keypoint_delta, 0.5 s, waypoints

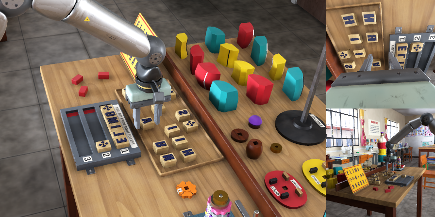R -4 785 934, 0 100 0, -92 0 -38, 47. Base. Camera 1643, 3 62 78, 100 -5 0

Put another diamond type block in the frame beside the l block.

R625516557501499502504500497
